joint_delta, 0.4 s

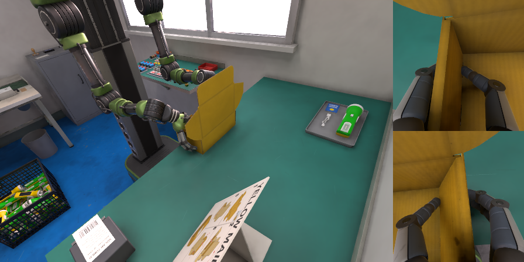R joints -7 4 100 39 -65 79, 628 -102 30, 64 0 -77, -2 -100 -1, 52, tips 0 -43 146, 12 21 147, -12 31 147. L joints -9 5 99 25 -69 76, 632 134 20, 65 19 -74, -2 -96 -27, 3, tips 0 12 142, 12 -11 147, -12 -7 145. Torso joints 585. Base. Camera 1082 -510 602, -57 53 -63, 74 66 -12

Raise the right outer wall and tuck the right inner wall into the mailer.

R545507483593461433456t500530493i500481492m500479494 L499497492500511494497t500484492i500521490m500515493 B500500500
